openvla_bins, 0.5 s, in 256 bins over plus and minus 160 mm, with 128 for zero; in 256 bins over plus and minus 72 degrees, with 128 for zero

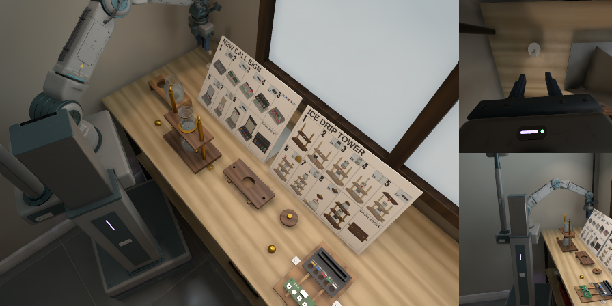R -114 -462 1419, 1 54 84, 69 61 -40, 40. Base. Camera 1095, -1 -54 -84

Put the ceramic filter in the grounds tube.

142 120 149 127 127 127 93 128 128 128
